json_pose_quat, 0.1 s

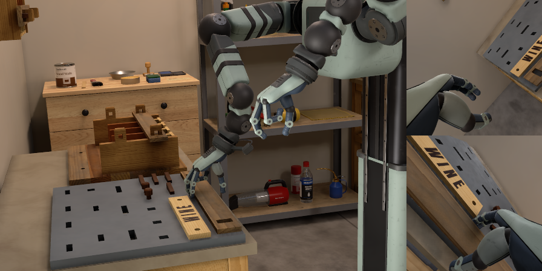R 466 -31 33, 0 0 -100, 99 -17 0, 72, tips 13 -3 104, 20 82 106, 5 82 105, -8 34 55. L 473 348 269, 0 0 -100, -98 19 0, 35, tips 13 -16 104, 20 -63 105, 5 -63 105, -8 -34 55. Base. Camera 1040 1363 540, -37 -90 -23, -92 39 -5
{"right": {"position": [0.466, -0.031, 0.033], "rotation": [0.001, 0.765, 0.644, -0.001], "gripper": 0.072, "thumb": [0.013, -0.003, 0.104], "index": [0.020, 0.082, 0.106], "middle": [0.005, 0.082, 0.105], "ring": [-0.008, 0.034, 0.055]}, "left": {"position": [0.473, 0.348, 0.269], "rotation": [0.002, -0.638, 0.770, -0.001], "gripper": 0.035, "thumb": [0.013, -0.016, 0.104], "index": [0.020, -0.063, 0.105], "middle": [0.005, -0.063, 0.105], "ring": [-0.008, -0.034, 0.055]}, "base": [0.000, 0.000, 0.000]}

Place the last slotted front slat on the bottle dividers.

{"right": {"position": [0.472, -0.012, 0.032], "rotation": [0.000, 0.768, 0.641, -0.002], "gripper": 0.066, "thumb": [0.013, 0.005, 0.104], "index": [0.020, 0.083, 0.106], "middle": [0.005, 0.081, 0.105]}, "left": {"rotation": [0.002, -0.638, 0.770, 0.000], "gripper": 0.034, "index": [0.020, -0.062, 0.105]}}
